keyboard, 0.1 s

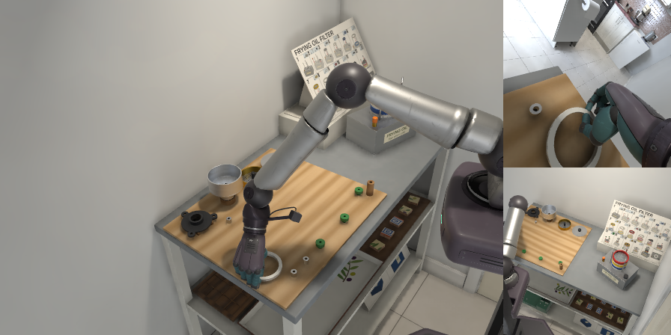R -55 895 720, 0 100 0, -26 0 -96, 0, tips 18 34 106, 19 54 108, 7 44 68, -10 40 60, -21 40 55. Base. Camera 1769, -5 59 81, 100 8 0

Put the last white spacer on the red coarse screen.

> r2 middle 0 0 -1 ring 0 0 -1
